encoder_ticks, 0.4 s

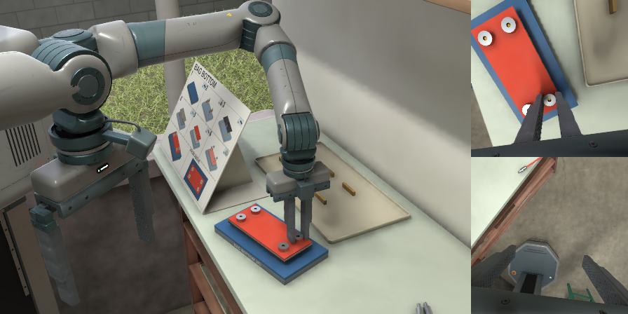R joints 119 30 -102 112 -66 84 -101, 512 -102 352, 0 0 -100, 0 -100 0, 128. L joints 94 63 -116 111 83 -68 -167, 524 397 62, 0 0 -100, 59 81 0, 23. Torso joints 737. Camera 969 -434 809, -51 70 -50, 82 56 -5
3403,2391,890,3328,1301,3004,893,128,3113,2766,727,3312,2987,1275,151,23,737

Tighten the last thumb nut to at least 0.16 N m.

3403,2391,890,3328,1301,3004,893,128,3103,2766,738,3311,2985,1269,542,38,737
